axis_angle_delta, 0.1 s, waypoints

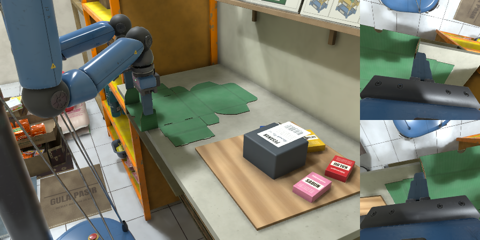R 321 -105 944, 0 -1 -100, 13 99 -1, 0. L 350 120 944, 0 0 -100, 12 99 0, 0. Base. Camera -18 -949 1401, 41 77 -48, 86 -50 -6

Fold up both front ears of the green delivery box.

right position: 0.6 3.4 -2.0; rotation: -1.00 0.08 -0.01 1.2
left position: -0.3 -3.4 -2.0; rotation: 0.87 -0.15 -0.47 1.4
base: 0.0 0.1 0.0
